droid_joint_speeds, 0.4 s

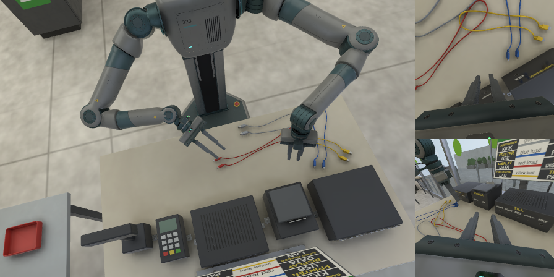R joints 45 49 -74 133 3 -45 74, 572 -58 1020, 70 61 -37, 56 -79 -25, 36. L joints 83 44 -95 102 72 -75 -143, 657 246 969, 21 0 -98, 40 91 8, 26. Torso joints 803. Base. Camera 952 -88 2010, -42 0 -91, 22 97 -10

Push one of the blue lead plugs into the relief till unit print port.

[-0.27, -0.26, 0.31, -0.04, 0.11, -0.35, 0.62, 0.72, 0.00, 0.00, 0.00, 0.00, 0.00, 0.00, 0.00, 0.80, 0.000, 0.000, 0.000, 0.000]
